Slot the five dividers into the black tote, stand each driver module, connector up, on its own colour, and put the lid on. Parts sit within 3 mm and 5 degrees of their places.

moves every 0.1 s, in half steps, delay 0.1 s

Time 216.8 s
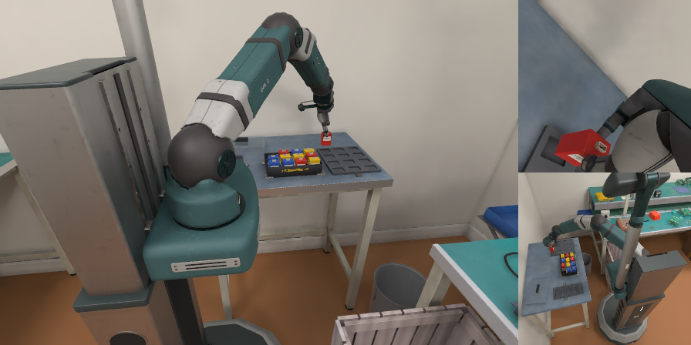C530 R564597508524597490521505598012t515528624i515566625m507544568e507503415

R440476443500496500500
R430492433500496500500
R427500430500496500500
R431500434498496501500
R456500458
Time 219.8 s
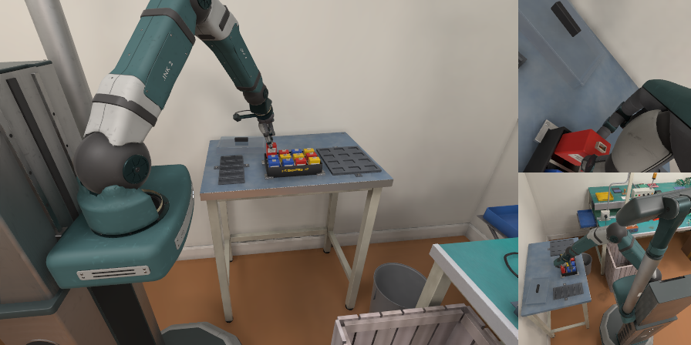C530 R507605485523597489516507598012t515527624i515565625m507544565e463491406

R500528503
R500518500
hold
R499502498
hold
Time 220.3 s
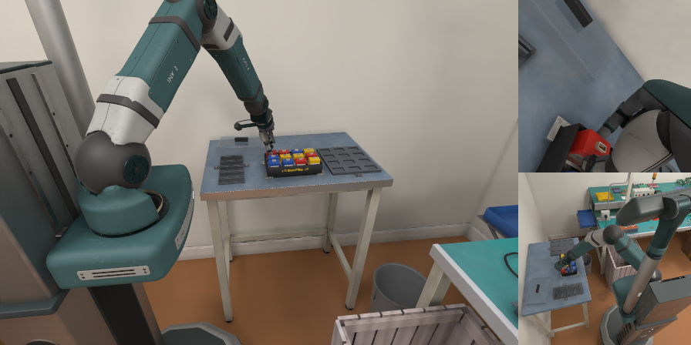C530 R507610486523597489516507598012t515527624i515565625m507544565e464493408

hold
Rt500505499i501495499m500501499
Rt500502500i500498500m500501500
Rt500499500i500501500m500499500
Rt500497500i500502500m500499501
hold
Ri500501500
Rm500500502
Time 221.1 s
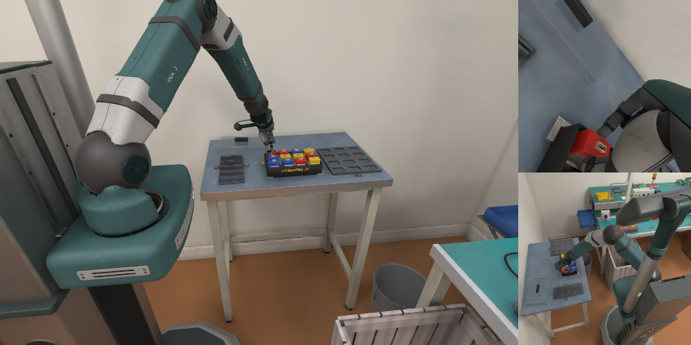C530 R507609486523597489516507598016t515524625i516568626m507543566e464493408

Rm500500504
R500498500498500501500
R497494502489500506500
R494488505480498510500m500500502
R496482505477498512500m500500502
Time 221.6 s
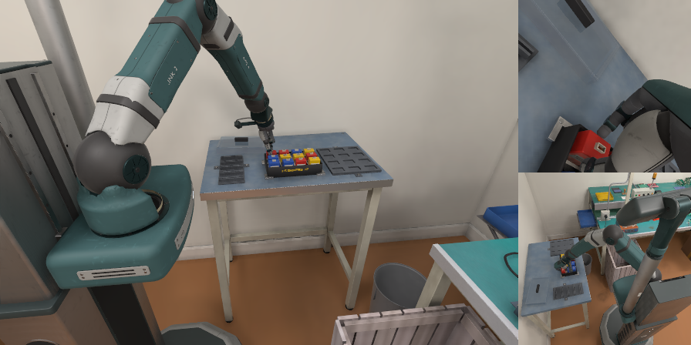C530 R506608486519597482515515598016t515524625i515568626m507543570e464494408

R501480502477500512500m500500502
R502488496486502508500m500500502
R502498493m500500502
R501502492i500501500m500500502
R501502494m500500502
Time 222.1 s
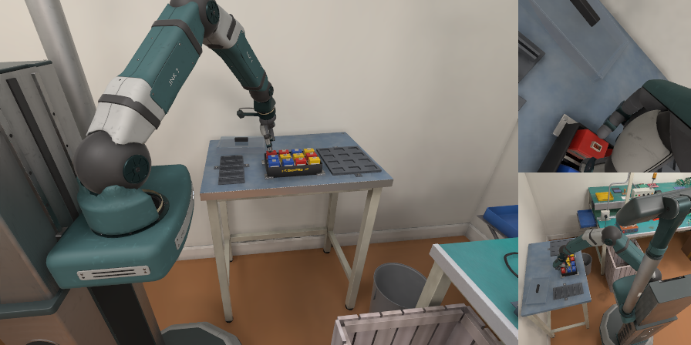C530 R506606485513595472514526595016t515524625i515569626m507543573e465495409

R499498496502500499500
R499490498505500496500i499500500
R500480500
R500474500502500499500
R500482500i500499500
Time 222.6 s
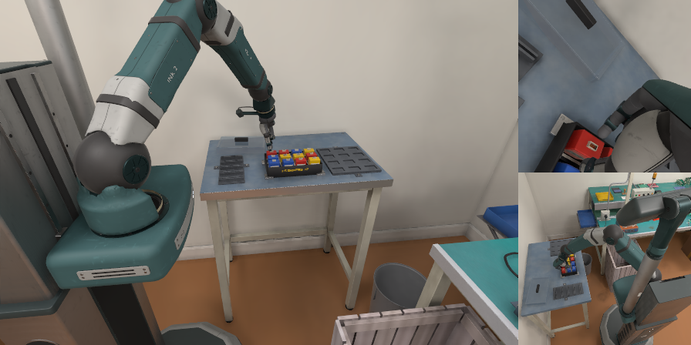C530 R506603484515596474515523596017t515524625i515569626m507543574e464492407

hold
hold
hold
R501498544505490494500
R504496589510482487500
R504498609514478485500
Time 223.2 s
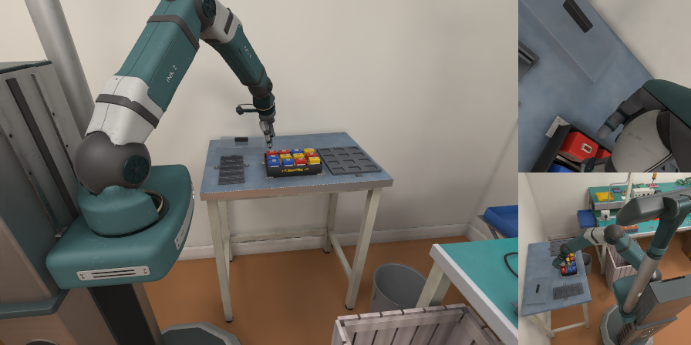C530 R506601491519596478510521597017t515524625i515569626m507543574e464496411

R504500609514478485500
R504498609515480484500
R504500609515480484500
R504502609515480484500
R504500609515482484500
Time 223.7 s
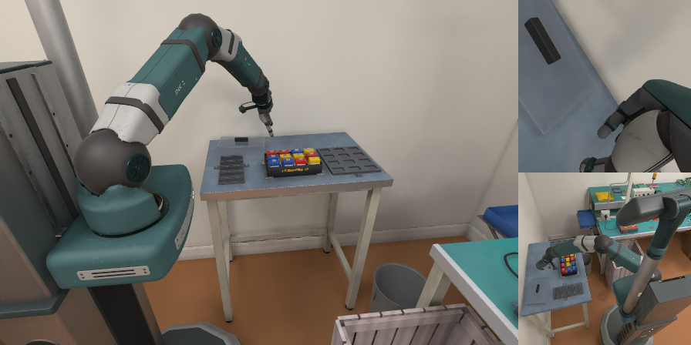C530 R509601520535594494494509599017t515524625i515569626m507543574e464513423

R505500606515484484500
R505502601515484484500
R502502569512488489500
hold
hold
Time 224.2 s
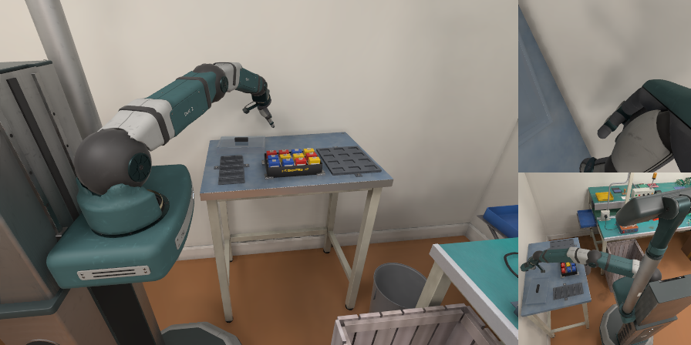C530 R510601544545589508482500598017t515524625i515569626m507543574e464536431

R500498500
R501500502500500500500
R500500500
hold
B500500492
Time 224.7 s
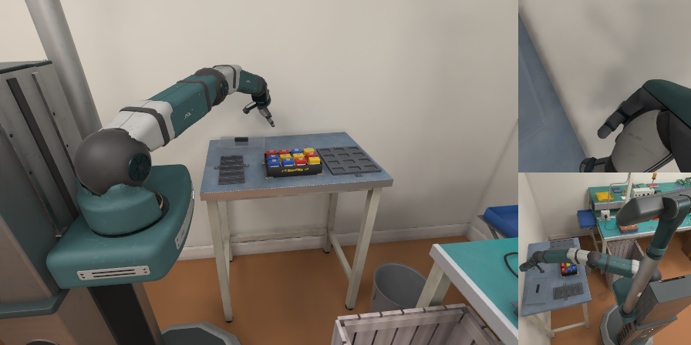C530 R510601544545589508482500598017t515524625i515569626m507543574e464536431

B500500476
R503500498 B500500458
R505500496 B500500445
B500500439
R500498500 B500500441
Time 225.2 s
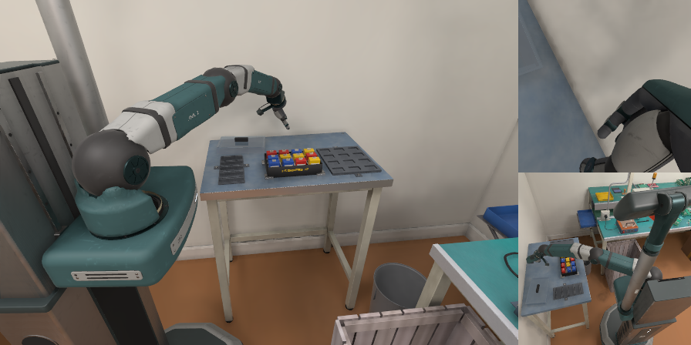C530 R539601527546589501497500600017t515524625i515569626m507543574e476536423

B500500450
B500500466
R498500501 B499500484
R497500502 B495500497
B486500501
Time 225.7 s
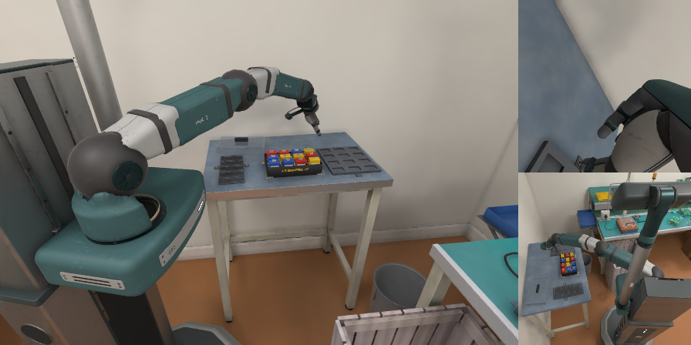C530 R557601514546589496508500600017t515524625i515569626m507543574e482536416

R497498500 B474500501
B463500501
B453500501
B446500500
B440500500
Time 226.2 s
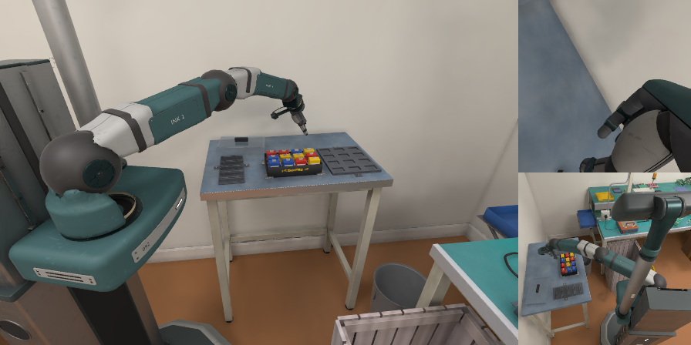C530 R539601518546589496508500600017t515524625i515569626m507543574e462536421

B435500500
B432500500
B433500500
B435500500
B439500500
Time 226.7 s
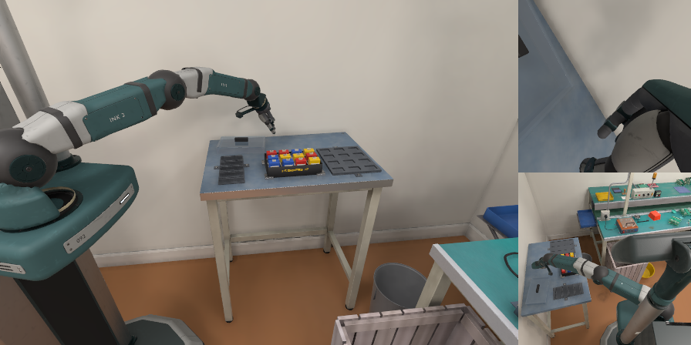C530 R501601525546589496508500600017t515524625i515569626m507543574e427536428

B445500500
B453500500
B463500500
B473500500
B484500500
